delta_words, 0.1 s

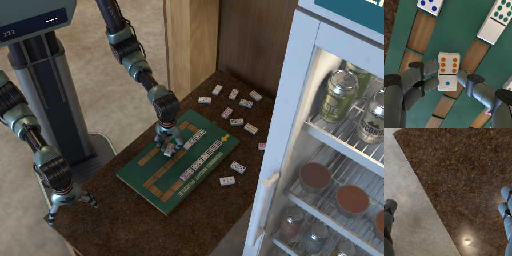R -386 1287 690, 0 100 0, 88 0 48, 126, tips 0 -75 146, 12 74 147, -12 74 147. L -88 1344 986, 0 100 0, 95 0 -32, 21, tips 0 20 146, 12 -18 147, -12 -19 147. Base. Camera 1398, 0 78 63, 100 0 0

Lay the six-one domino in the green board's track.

R right 0 tipaway 0i500500500m500500500 L left 27 up 3 near 48 cw 8 close 15t500488495i500510497m500509497 B500500500
